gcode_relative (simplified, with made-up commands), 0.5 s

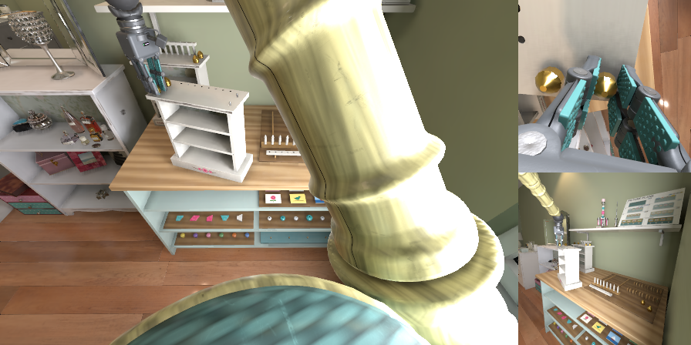R 843 -5 329, -1 -1 -100, -59 81 0, 21. Base. Camera 123 -33 614, 63 -29 -73, -42 -91 0

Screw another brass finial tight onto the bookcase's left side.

G91 G1 X0.6 Y0.0 Z-0.1 A-0.1 B-0.1 C0.0 S33.6
